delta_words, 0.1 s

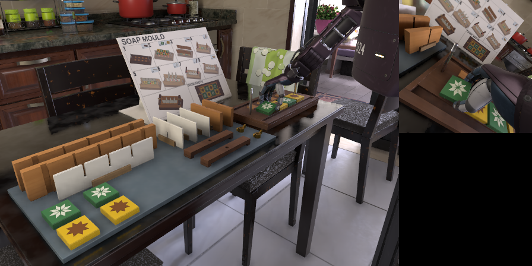R 235 356 997, -14 99 -6, -70 -5 71, 48, tips 13 10 104, 16 70 105, 3 71 106, -10 64 102, -23 65 92. Base. Camera 1166, 0 42 91, 100 1 0

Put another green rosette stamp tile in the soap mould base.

R down 2 tipaway 0 close 14t501509499i500495500m500497500r500500500l500501500 B500500500
